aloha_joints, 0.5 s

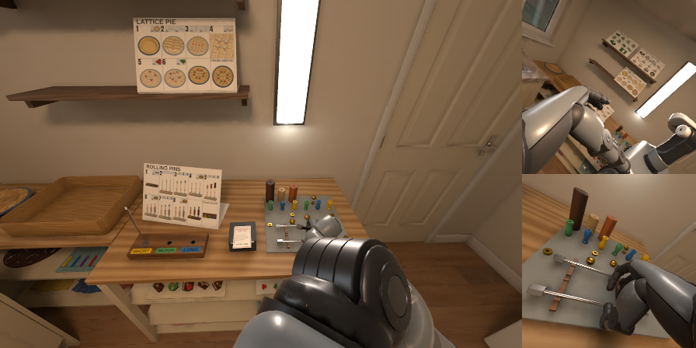R joints -43 14 33 106 13 -47 52, 157 -652 68, 15 3 -99, 21 -98 0, 11, tips 17 27 108, 26 66 109, 6 44 75, -13 40 66. L joints 16 59 68 114 -38 102 -105, 168 294 734, -27 -93 -24, -96 28 -1, 96, tips 17 13 122, 29 -106 123, 6 -107 125, -18 -107 121. Torso joints 770. Base. Head -62 34. Camera 91 -78 764, 39 -73 -56, -88 -47 0
[0.282, 1.038, 1.185, 1.993, -0.671, 1.781, -1.830, 1.00, 0.017, 0.013, 0.122, 0.029, -0.106, 0.123, 0.006, -0.107, 0.125, -0.018, -0.107, 0.121, -0.748, 0.253, 0.578, 1.857, 0.229, -0.825, 0.914, 0.11, 0.017, 0.027, 0.108, 0.026, 0.066, 0.109, 0.006, 0.044, 0.075, -0.013, 0.040, 0.066, 0.770, 0.000, 0.000, 0.000, -1.082, 0.593]

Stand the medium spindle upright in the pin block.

[0.282, 1.038, 1.183, 1.993, -0.672, 1.780, -1.831, 1.00, 0.017, 0.013, 0.122, 0.029, -0.106, 0.123, 0.006, -0.107, 0.125, -0.018, -0.107, 0.121, -0.721, 0.238, 0.566, 1.809, 0.195, -0.794, 0.913, 0.11, 0.017, 0.027, 0.108, 0.026, 0.066, 0.109, 0.006, 0.044, 0.075, -0.013, 0.040, 0.067, 0.770, 0.000, 0.000, 0.000, -1.080, 0.594]
